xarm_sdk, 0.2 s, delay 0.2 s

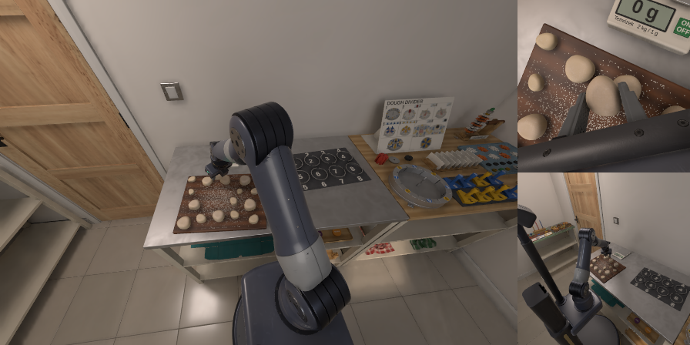R 583 237 90, 32 22 -92, 57 -82 0, 41. Base. Head -10 48. Camera 19 140 706, 66 -12 -74, -18 -98 0
arm.set_servo_cartesian([582.9, 237.3, 89.7, 179.8, -23.1, 34.6])
arm.set_gripper_position(320)
base.move(0.0, 0.0, 0.0)
head.move(-10.1, 48.1)

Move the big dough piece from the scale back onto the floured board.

arm.set_servo_cartesian([507.0, 258.1, 76.2, 180.0, -22.8, 30.7])
arm.set_gripper_position(309)
